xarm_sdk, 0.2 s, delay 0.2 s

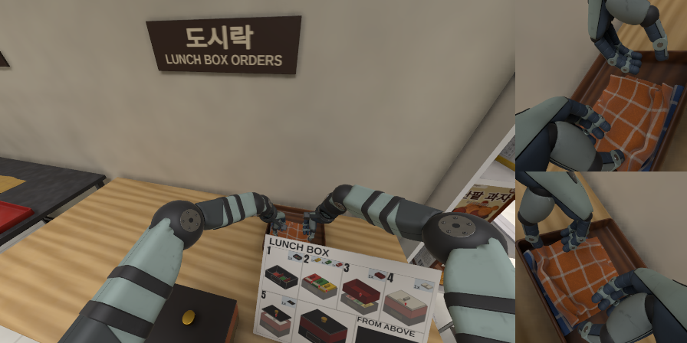R 601 -155 111, -35 14 -92, 93 16 -33, 26, tips 13 20 104, 18 58 105, 4 59 105, -10 59 102. L 621 -46 97, -16 -6 -98, -86 50 11, 26, tips 13 -20 104, 18 -59 106, 3 -58 105, -11 -59 102. Base. Camera 145 4 698, 83 6 -56, 7 -100 0
right.set_servo_cartesian([600.7, -154.5, 111.2, -160.3, -10.9, 95.8])
right.set_gripper_position(276)
right.move_thumb(12.8, 19.9, 104.1)
right.move_index(17.6, 58.5, 105.5)
right.move_middle(3.6, 58.9, 105.2)
right.move_ring(-10.4, 59.2, 102.0)
left.set_servo_cartesian([621.4, -46.1, 97.2, 173.4, -7.5, -119.5])
left.set_gripper_position(276)
left.move_thumb(12.8, -19.9, 104.3)
left.move_index(17.6, -58.8, 105.7)
left.move_middle(3.4, -58.5, 105.1)
left.move_ring(-10.8, -59.0, 102.4)
base.move(0.0, 0.0, 0.0)

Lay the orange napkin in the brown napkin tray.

right.set_servo_cartesian([590.3, -175.9, 161.8, -166.7, -2.1, 99.9])
right.set_gripper_position(280)
right.move_thumb(12.7, 20.1, 104.1)
right.move_index(17.8, 58.8, 105.1)
right.move_middle(3.6, 58.8, 105.3)
right.move_ring(-10.9, 58.9, 102.5)
left.set_servo_cartesian([633.9, -52.1, 103.0, 183.9, -1.5, -128.3])
left.set_gripper_position(278)
left.move_thumb(12.7, -19.4, 104.4)
left.move_index(17.7, -58.7, 105.7)
left.move_middle(3.4, -58.6, 105.0)
left.move_ring(-10.9, -59.2, 102.3)
base.move(-0.1, 0.0, 0.0)
